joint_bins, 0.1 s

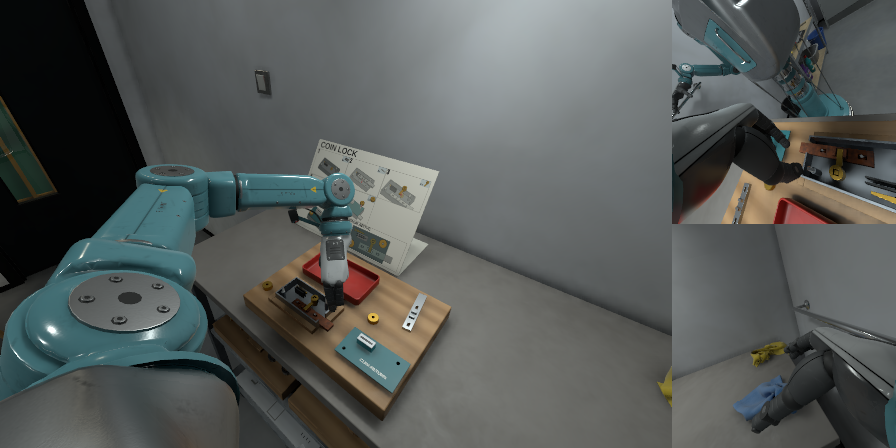R joints -3 26 29 140 61 -70 51, 425 -269 226, 36 77 -53, 92 -38 6, 96, tips 15 -12 123, 21 106 124, 4 106 125. L joints 68 78 -72 90 -61 91 70, 358 417 104, 0 0 -100, 49 87 0, 18, tips 16 -22 124, 16 -66 125, 6 -43 74. Torso joints 296. Base. Head 55 34. Camera 124 72 570, 48 68 -55, 82 -58 0

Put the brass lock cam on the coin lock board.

128 128 128 128 128 128 128 255 128 128 128 128 128 128 128 128 128 126 133 128 125 132 122 132 12 128 119 126 129 136 126 128 127 126 128 128 128 128 128 128
